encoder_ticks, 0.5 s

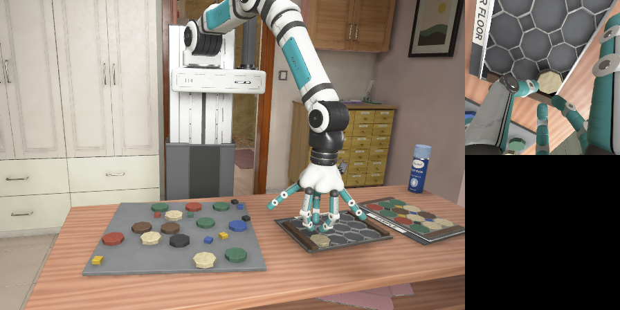R joints -24 68 73 0 39 41, 634 253 56, 0 0 -100, 96 -29 0, 29, tips 0 -22 146, 111 -36 131, 13 18 146, -13 18 146, -112 -36 129. Torso joints 861. Base. Camera 1347 -52 412, -96 13 -26, 13 99 4
1778,2819,2883,2045,2491,2512,29,0,-22,146,111,-36,131,13,18,146,-13,18,146,-112,-36,129,861,0,0,2048

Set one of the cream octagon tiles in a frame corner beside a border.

1785,2798,2924,2043,2467,2752,28,0,-22,146,113,-37,129,13,18,146,-13,18,147,-113,-37,129,861,0,0,2048
